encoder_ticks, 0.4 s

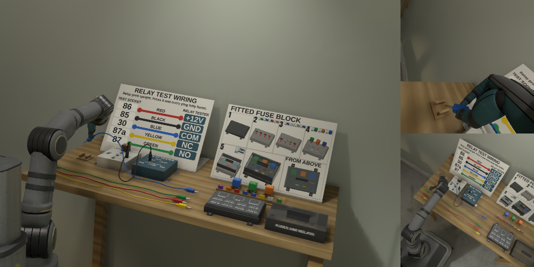R joints -25 11 -25 77 40 53 -43, 558 129 109, 17 20 -97, 82 52 25, 1, tips 12 29 104, 14 47 105, 5 37 56. Torso joints 292. Base. Camera -913 -713 640, 93 26 -27, 30 -95 11
1762,2172,1759,2928,2506,2654,1564,1,12,29,104,14,47,105,5,37,56,292,0,0,2048

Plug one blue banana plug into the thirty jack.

1855,2238,1770,2814,2520,2691,1206,1,16,53,93,19,22,92,5,38,53,292,0,0,2048
